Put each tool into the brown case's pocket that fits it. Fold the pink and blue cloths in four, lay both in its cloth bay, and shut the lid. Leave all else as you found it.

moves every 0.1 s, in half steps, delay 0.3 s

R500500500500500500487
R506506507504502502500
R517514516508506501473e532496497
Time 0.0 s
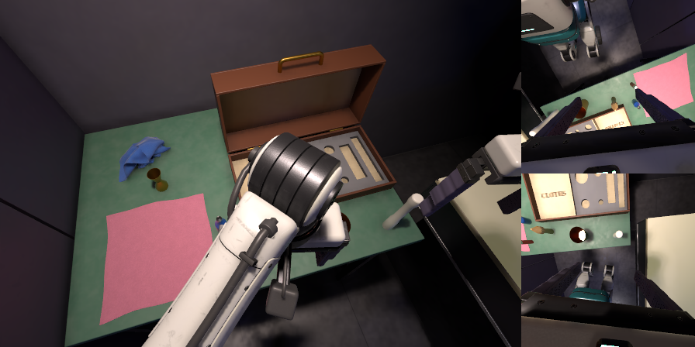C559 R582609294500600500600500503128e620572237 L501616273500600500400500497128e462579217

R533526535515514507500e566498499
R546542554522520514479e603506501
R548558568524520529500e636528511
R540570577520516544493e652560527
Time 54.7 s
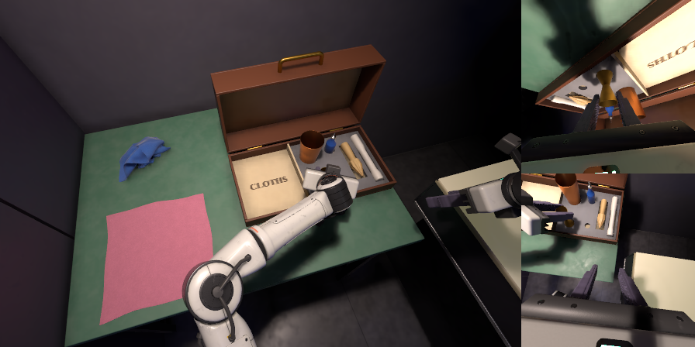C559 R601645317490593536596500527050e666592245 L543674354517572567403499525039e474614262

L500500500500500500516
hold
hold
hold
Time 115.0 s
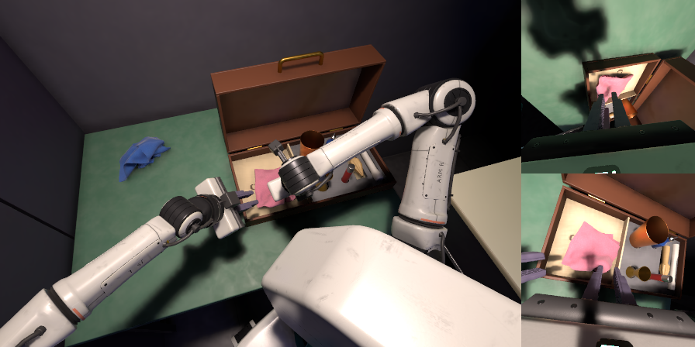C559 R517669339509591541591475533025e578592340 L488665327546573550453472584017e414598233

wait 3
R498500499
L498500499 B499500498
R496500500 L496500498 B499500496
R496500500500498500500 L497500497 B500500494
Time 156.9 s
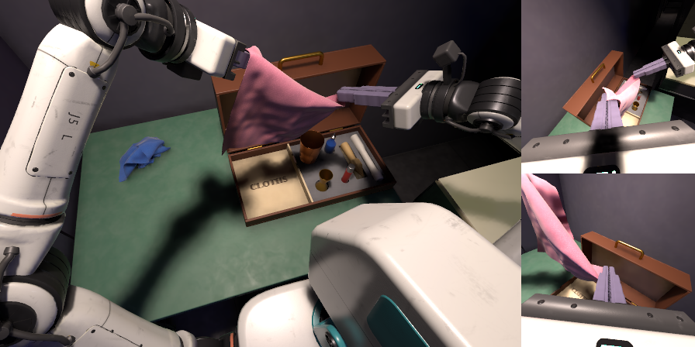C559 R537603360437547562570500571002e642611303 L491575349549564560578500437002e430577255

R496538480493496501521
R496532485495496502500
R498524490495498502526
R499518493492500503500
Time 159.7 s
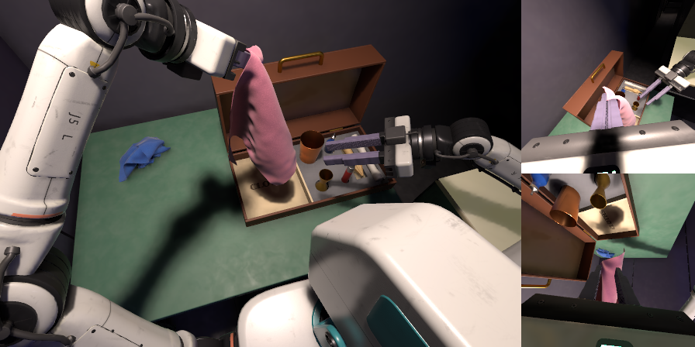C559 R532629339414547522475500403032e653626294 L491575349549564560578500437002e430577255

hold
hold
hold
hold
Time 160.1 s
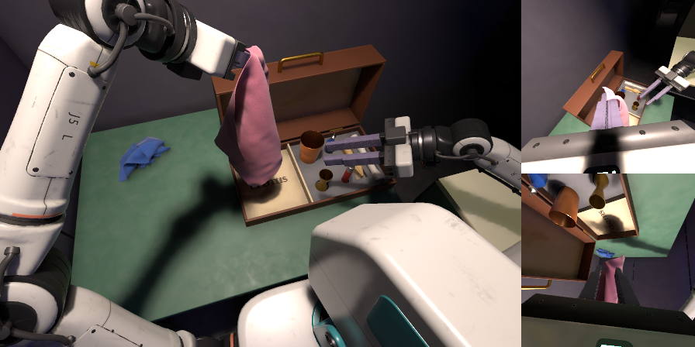C559 R532629339414547522475500403032e653626294 L491575349549564560578500437002e430577255

hold
hold
hold
hold
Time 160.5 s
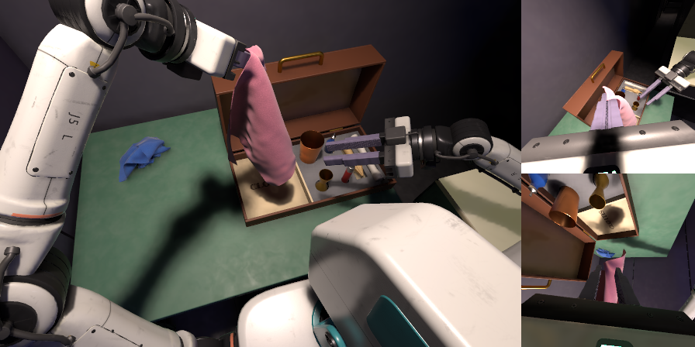C559 R532629339414547522475500403032e653626294 L491575349549564560578500437002e430577255

hold
hold
hold
hold
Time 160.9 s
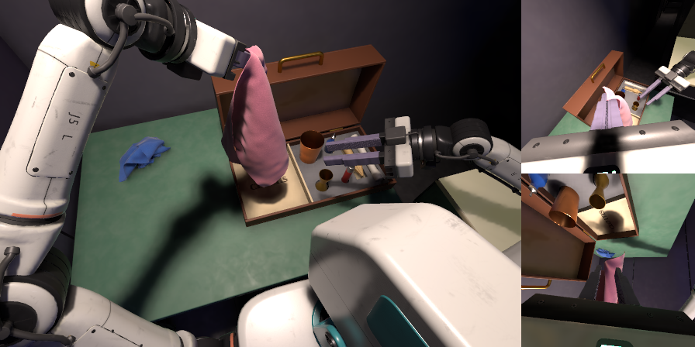C559 R532629339414547522475500403032e653626294 L491575349549564560578500437002e430577255

hold
hold
hold
hold
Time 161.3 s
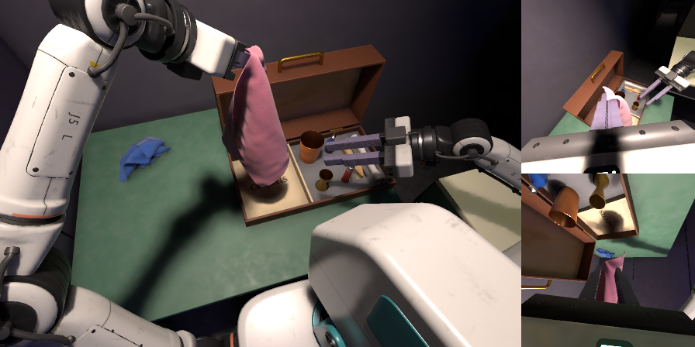C559 R532629339414547522475500403032e653626294 L491575349549564560578500437002e430577255

hold
hold
hold
hold
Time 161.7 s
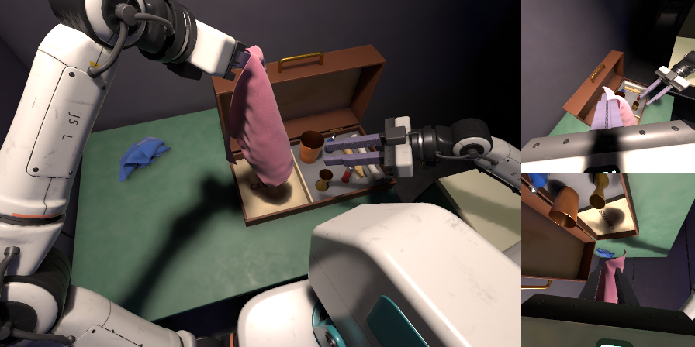C559 R532629339414547522475500403032e653626294 L491575349549564560578500437002e430577255

hold
hold
hold
hold
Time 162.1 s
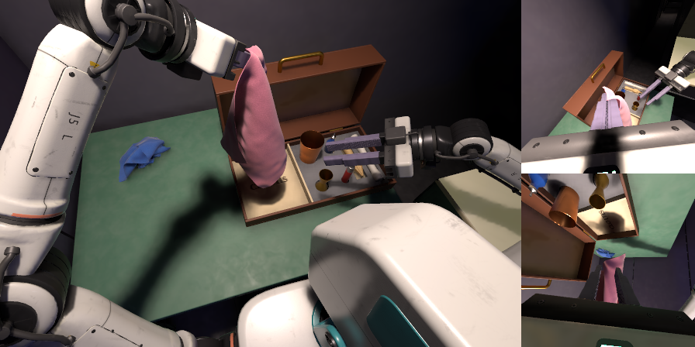C559 R532629339414547522475500403032e653626294 L491575349549564560578500437002e430577255

hold
hold
hold
hold
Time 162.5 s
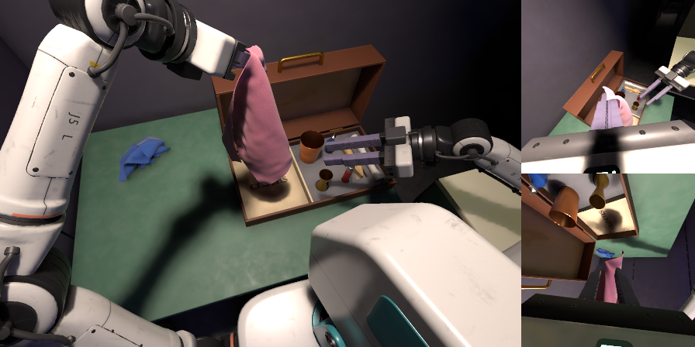C559 R532629339414547522475500403032e653626294 L491575349549564560578500437002e430577255

hold
hold
hold
hold
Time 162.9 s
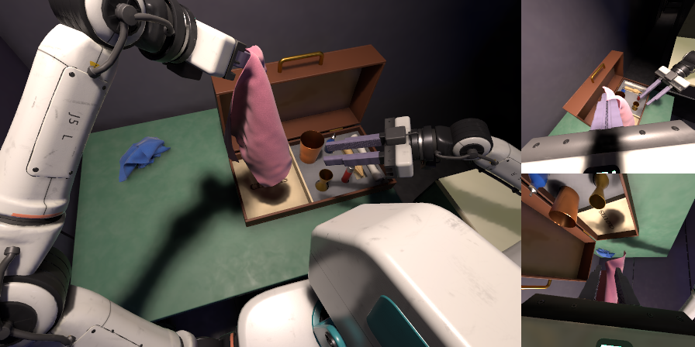C559 R532629339414547522475500403032e653626294 L491575349549564560578500437002e430577255

hold
hold
hold
hold
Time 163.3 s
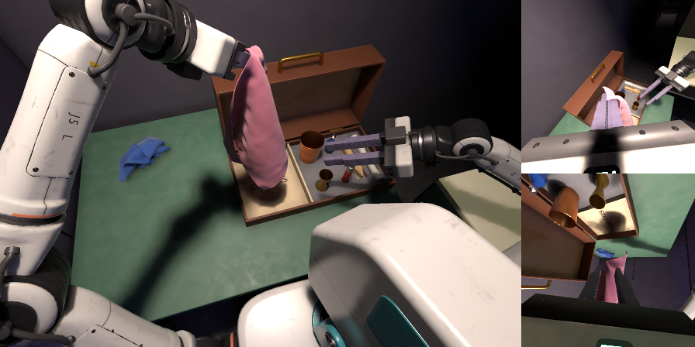C559 R532629339414547522475500403032e653626294 L491575349549564560578500437002e430577255

hold
hold
hold
hold
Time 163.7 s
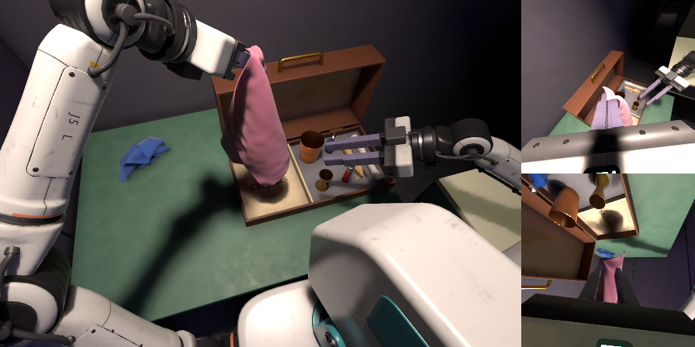C559 R532629339414547522475500403032e653626294 L491575349549564560578500437002e430577255

hold
hold
hold
hold
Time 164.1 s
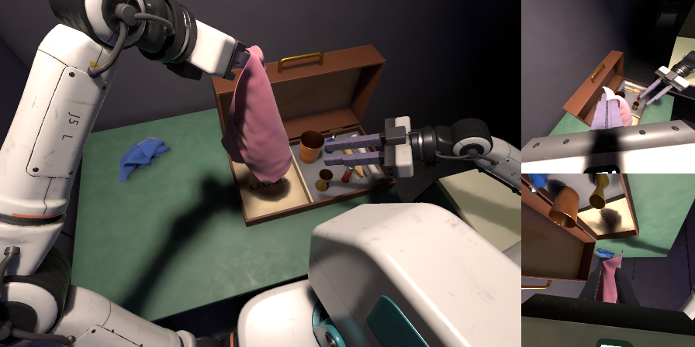C559 R532629339414547522475500403032e653626294 L491575349549564560578500437002e430577255

hold
hold
hold
hold
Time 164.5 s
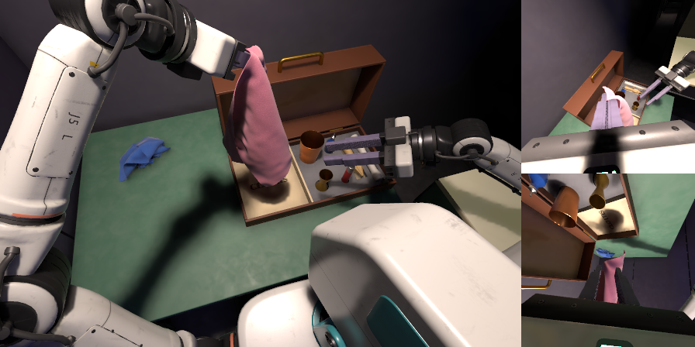C559 R532629339414547522475500403032e653626294 L491575349549564560578500437002e430577255

hold
hold
hold
hold
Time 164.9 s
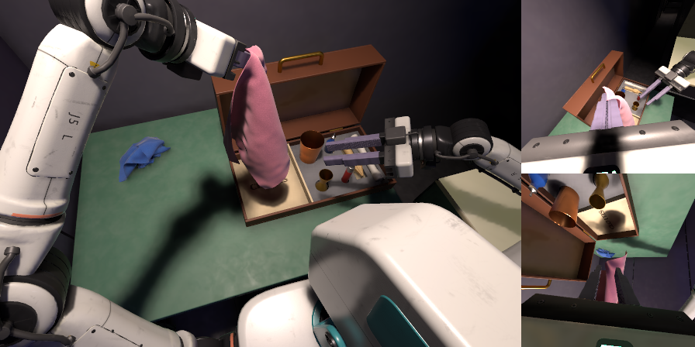C559 R532629339414547522475500403032e653626294 L491575349549564560578500437002e430577255

hold
hold
hold
hold
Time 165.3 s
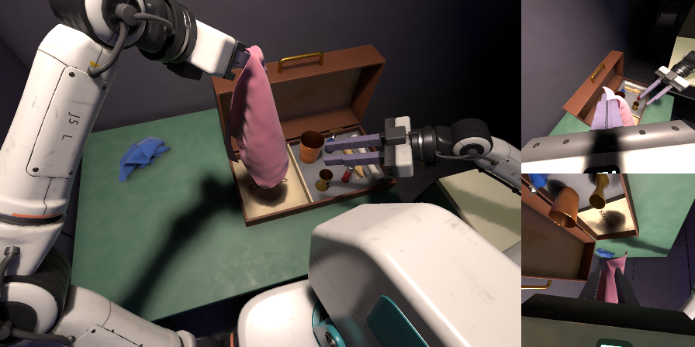C559 R532629339414547522475500403032e653626294 L491575349549564560578500437002e430577255

hold
hold
hold
hold
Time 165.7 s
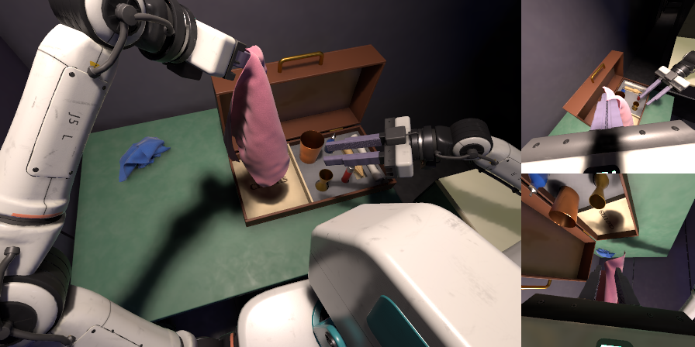C559 R532629339414547522475500403032e653626294 L491575349549564560578500437002e430577255

hold
hold
hold
hold
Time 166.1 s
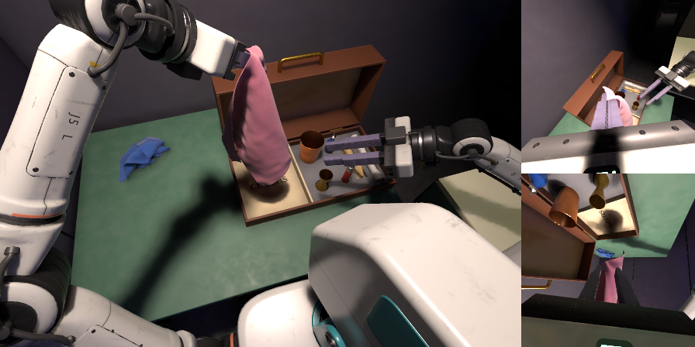C559 R532629339414547522475500403032e653626294 L491575349549564560578500437002e430577255

hold
hold
hold
hold
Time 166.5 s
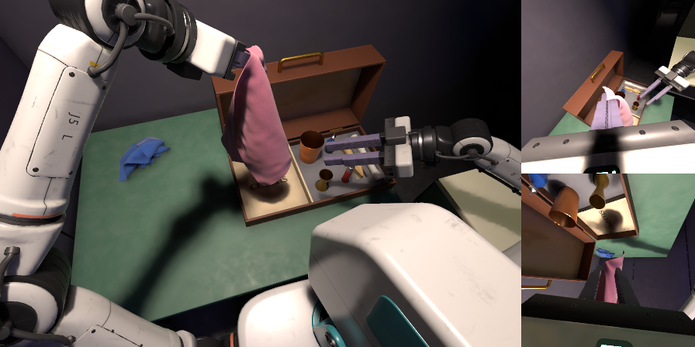C559 R532629339414547522475500403032e653626294 L491575349549564560578500437002e430577255

hold
hold
hold
hold
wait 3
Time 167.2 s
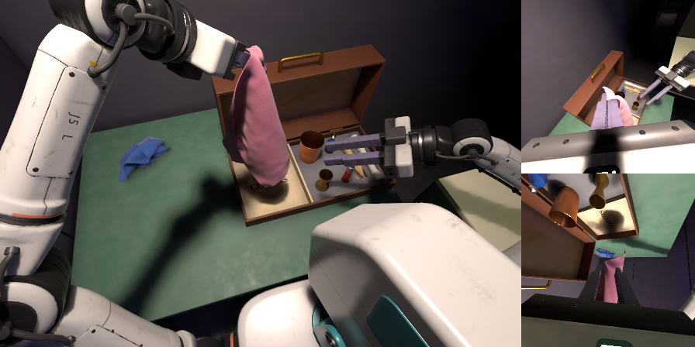C559 R532629339414547522475500403032e653626294 L491575349549564560578500437002e430577255

hold
hold
hold
hold
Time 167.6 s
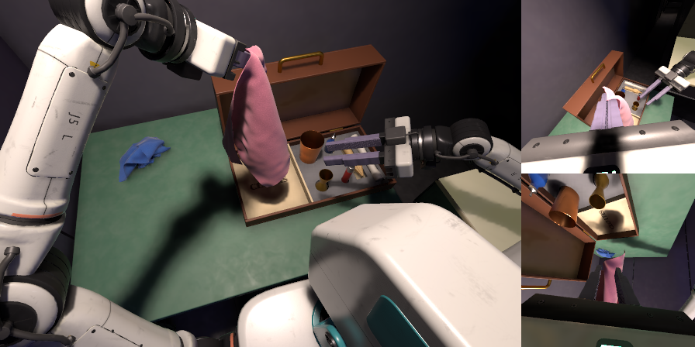C559 R532629339414547522475500403032e653626294 L491575349549564560578500437002e430577255

hold
R487496490499500497500
R471492478500502496497
R448484463498504495500
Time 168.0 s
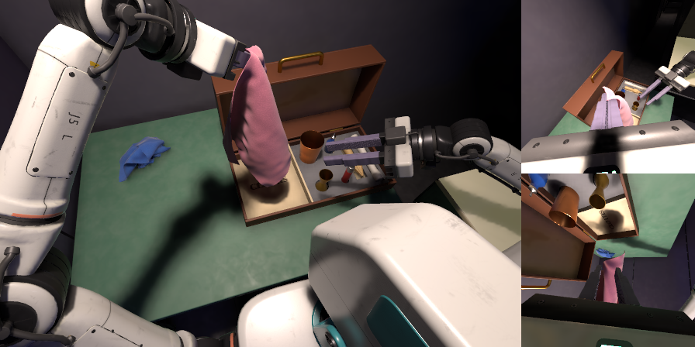C559 R532629339414547522475500403032e653626294 L491575349549564560578500437002e430577255

R429476448497506492500e457428531
R414472439498508490500e435402532
R405472437498508490497e420392527
R407474449497506492500e412400519
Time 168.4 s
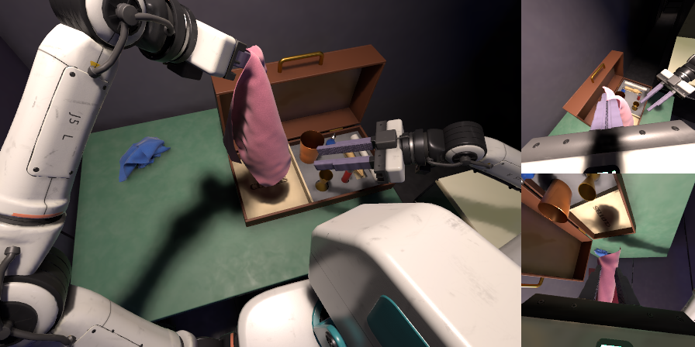C559 R524627333416550523473499404032e650621298 L491575349549564560578500437002e430577255

R416480466498506495500
R439488485
R460494497
R481498502
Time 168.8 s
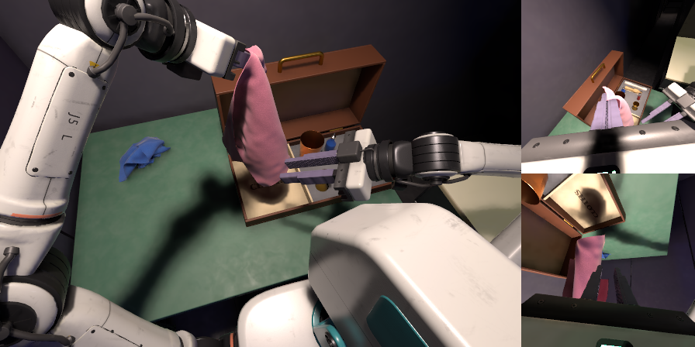C559 R504621321422557526468500405028e633598304 L491575349549564560578500437002e430577255

R493500501
R498500499500500500500
R500500500
hold
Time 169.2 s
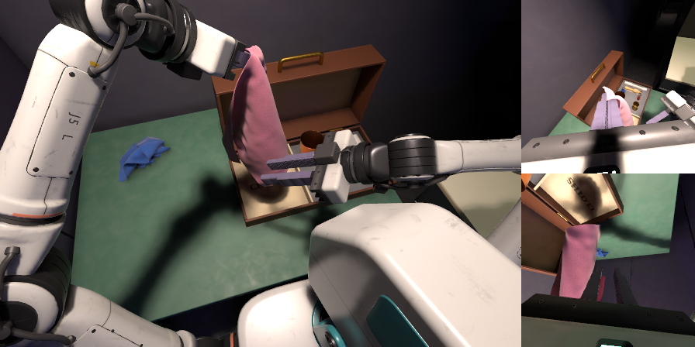C559 R496620320422557527467500406028e623591305 L491575349549564560578500437002e430577255

hold
hold
hold
hold
hold
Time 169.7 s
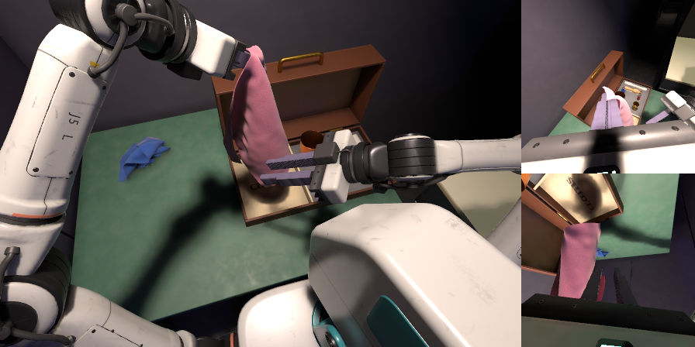C559 R496620320423557527467500406028e623591305 L491575349549564560578500437002e430577255

hold
R492500503
R484502506
R471504511
R463504514
R460502515
R461500513
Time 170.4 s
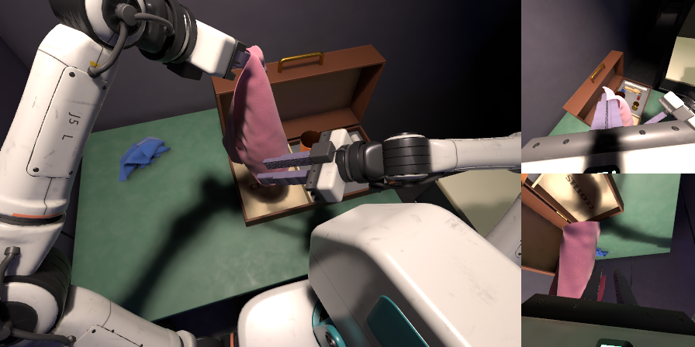C559 R495620321423557527467500406028e621590306 L491575349549564560578500437002e430577255

R464500512
R466500511
R474500510
R483500508
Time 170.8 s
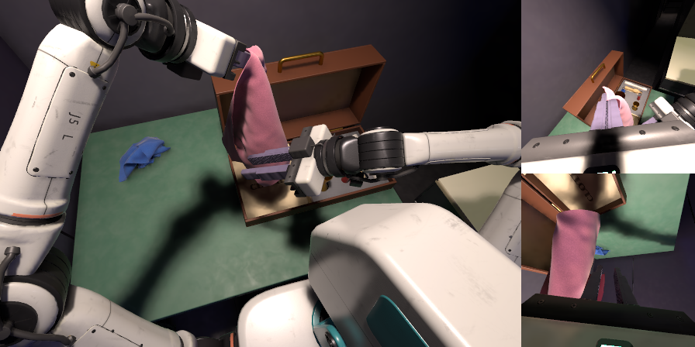C559 R485621324423557527467500406028e613588309 L491575349549564560578500437002e430577255

R492498503
R497498501
hold
R500500500500500500472
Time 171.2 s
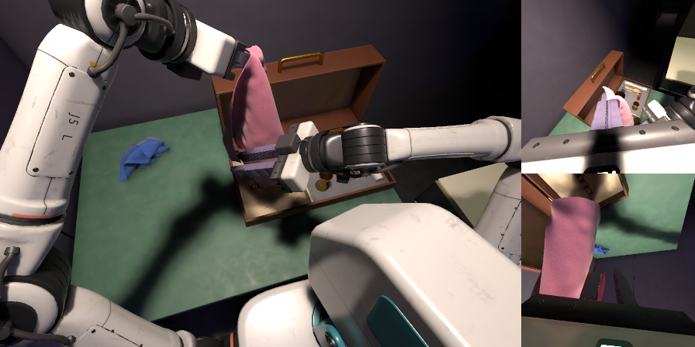C559 R480621326423557527467500406028e608587310 L491575349549564560578500437002e430577255

hold
hold
hold
hold
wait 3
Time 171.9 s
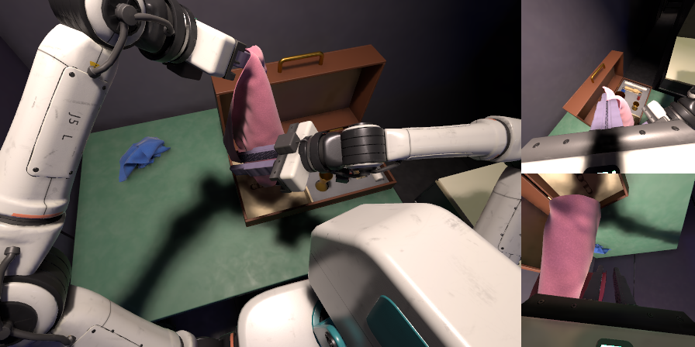C559 R480621326423557527467500406013e607587311 L491575349549564560578500437002e430577255

hold
hold
B500500503
B500500513
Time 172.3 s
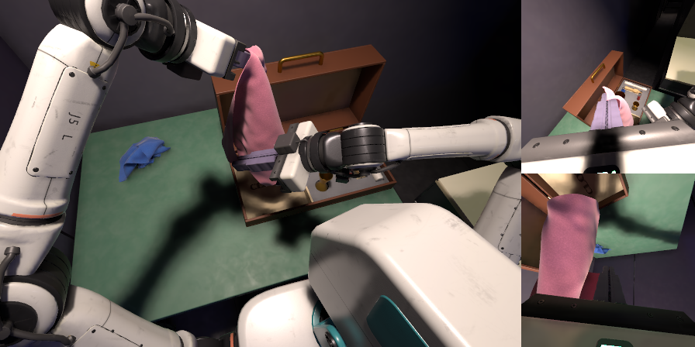C559 R480621326423557527467500406002e607587311 L491575349549564560578500437002e430577255

B500500528
L496500498 B500500544
R498500499 B500500557
B500500565
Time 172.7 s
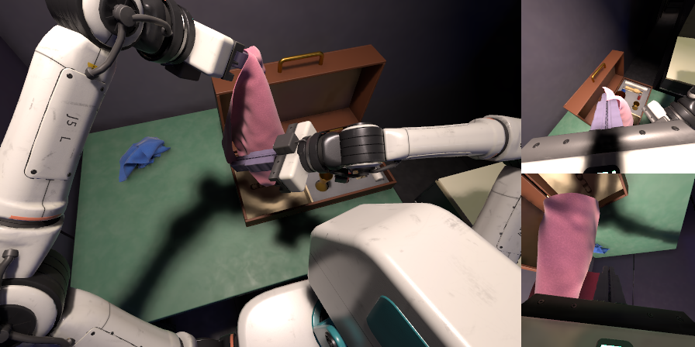C559 R479621325422557526468500405002e606587312 L489575349548564560579500438002e429577254

R498500499 B500500568
B500500567
B500500560
B500500550
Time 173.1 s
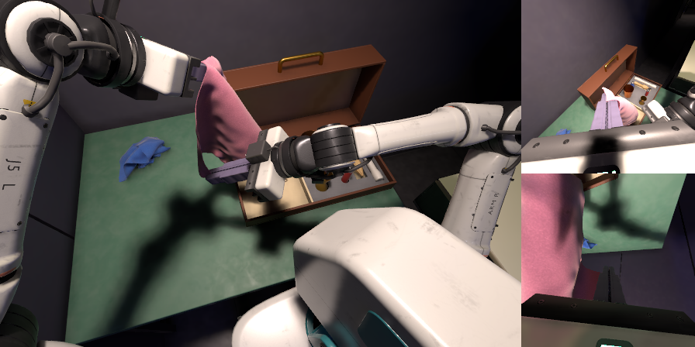C559 R464621316419557513484500401002e592587323 L471575341538564567587500451002e427577237

B500500536
R502500501 B500500520
L502500501
Re505496498
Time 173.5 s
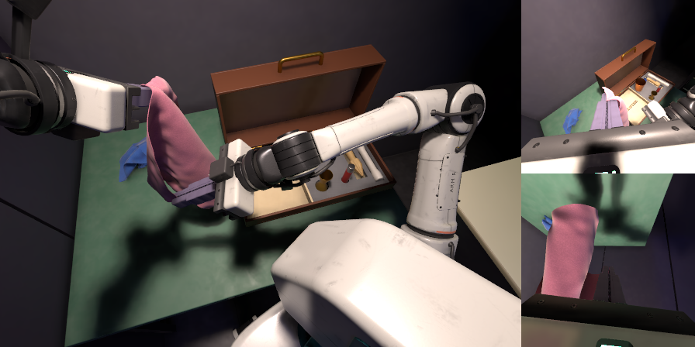C559 R450621302418557498502500400002e575587333 L452575328525564573595500468002e428577218

R502500501
L500500500
hold
hold
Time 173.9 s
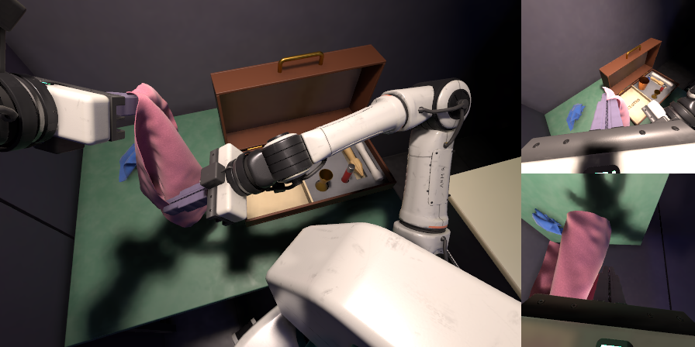C559 R448621300418557495505500400002e572586334 L449575325522564574596500472002e429577215

hold
hold
hold
hold
